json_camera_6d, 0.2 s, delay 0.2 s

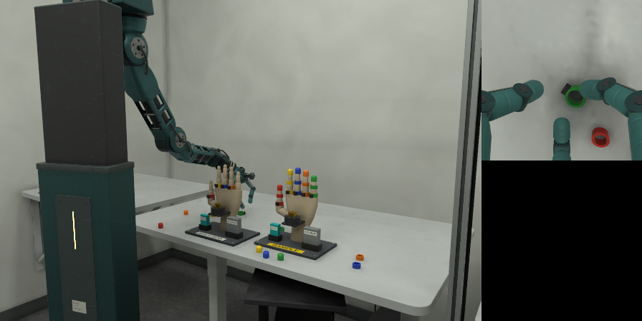R 11 181 1668, 27 94 22, -90 32 -28, 43, tips 0 -30 152, 26 15 152, -26 15 153. Base. Camera 459, 0 -99 -14
{"arm": {"position": [0.011, 0.181, 1.668], "rotation": [0.331, 0.121, -0.936, -0.905, 0.322, -0.278], "gripper": 0.043, "thumb": [0.000, -0.030, 0.152], "index": [0.026, 0.015, 0.152], "middle": [-0.026, 0.015, 0.153]}, "base": [0.000, 0.000, 0.000]}

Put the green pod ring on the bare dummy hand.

{"arm": {"position": [0.010, 0.192, 1.671], "rotation": [0.315, 0.128, -0.941, -0.912, 0.314, -0.263], "gripper": 0.043, "thumb": [0.000, -0.030, 0.152], "index": [0.025, 0.014, 0.152], "middle": [-0.026, 0.015, 0.153]}, "base": [0.000, 0.000, 0.001]}
